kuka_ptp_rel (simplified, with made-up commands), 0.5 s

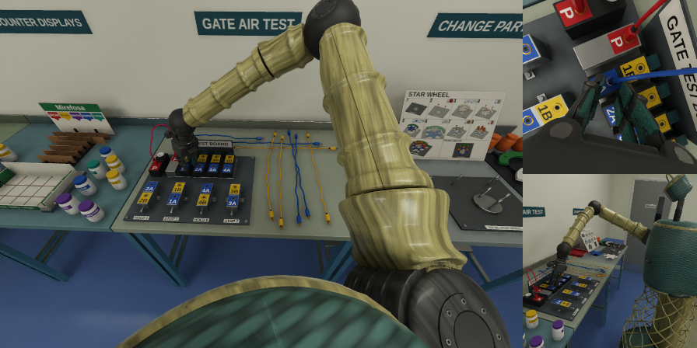R joints 117 27 44 101 -85 -43 50, 818 -94 79, 29 9 -95, 31 -95 0, 28. Torso joints 681. Base. Head -30 46. Camera 119 -41 670, 60 -35 -72, -50 -87 0

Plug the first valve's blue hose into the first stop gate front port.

PTP_REL {A1 1.12, A2 0.07, A3 0.65, A4 -0.42, A5 3.02, A6 -1.95, A7 -2.84}
